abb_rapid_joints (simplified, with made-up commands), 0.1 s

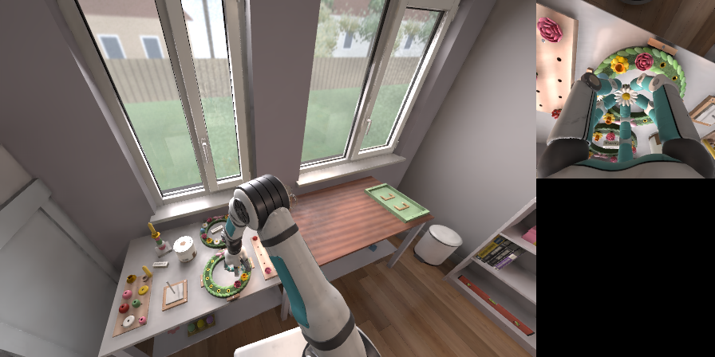R joints -22 43 110 0 27 -41, 515 183 106, 0 0 -100, 46 89 0, 30, tips 0 -23 146, 23 -7 146, 14 19 146, -13 17 146, -21 -7 146. Torso joints 702. Camera 28 165 964, 79 -22 -58, -26 -96 0
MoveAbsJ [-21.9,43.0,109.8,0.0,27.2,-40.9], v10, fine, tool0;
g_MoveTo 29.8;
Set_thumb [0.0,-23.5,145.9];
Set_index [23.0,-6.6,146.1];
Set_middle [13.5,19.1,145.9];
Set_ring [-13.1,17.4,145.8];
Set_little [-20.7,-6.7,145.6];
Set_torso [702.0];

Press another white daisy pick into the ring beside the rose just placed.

MoveAbsJ [-27.7,42.0,112.4,-0.1,25.6,-35.5], v300, fine, tool0;
g_MoveTo 15.1;
Set_thumb [0.0,-6.5,136.9];
Set_index [-1.0,-0.6,132.1];
Set_middle [-1.5,-0.9,131.9];
Set_ring [2.9,-1.6,131.8];
Set_little [0.1,0.6,132.8];
